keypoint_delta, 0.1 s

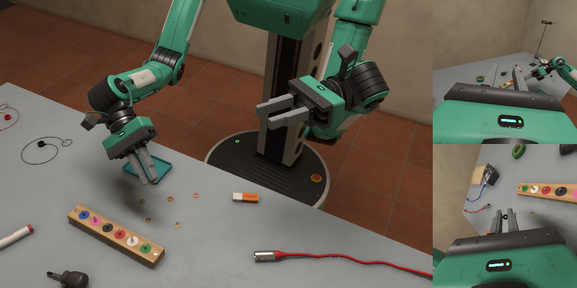R -145 612 561, 47 52 -71, -81 58 -11, 13. L 93 422 533, -91 4 -40, -40 10 91, 36. Camera 735, 0 68 74, 100 0 0

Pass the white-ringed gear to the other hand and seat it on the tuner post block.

R470490493499489495522480500 L466513483497489515491494512
